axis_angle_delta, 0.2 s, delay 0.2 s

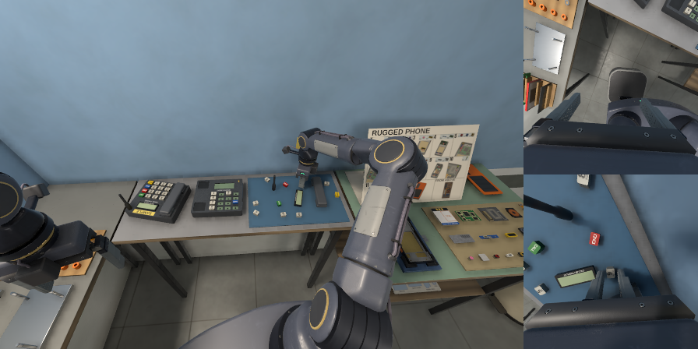R 548 -403 33, 0 0 -100, 74 -68 0, 25. L 300 231 289, 0 0 -100, 0 -100 0, 110. Base. Camera 48 -29 703, 65 -25 -72, -35 -94 0

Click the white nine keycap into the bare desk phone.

right position: 0.0 0.0 -0.9
left position: 0.0 0.0 0.0; rotation: -1.00 0.05 0.02 0.1
base: 0.0 0.0 0.0
